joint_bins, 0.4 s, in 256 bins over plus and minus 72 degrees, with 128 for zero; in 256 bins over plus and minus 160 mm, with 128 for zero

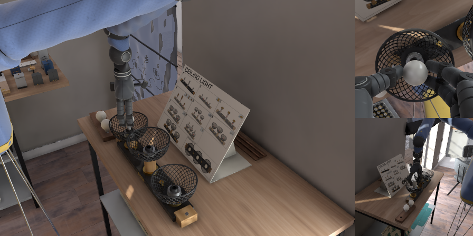R joints 109 22 -123 127 -59 -1 -51, 563 -52 158, 0 0 -100, -50 -87 0, 36, tips 0 -29 176, 15 29 178, -15 28 178. Torso joints 829. Base. Camera 179 -1085 877, 42 72 -55, 86 -51 -2

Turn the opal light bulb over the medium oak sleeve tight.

125 130 132 128 124 127 200 35 128 128 128 128 128 128 128 128 128 129 128 128 128
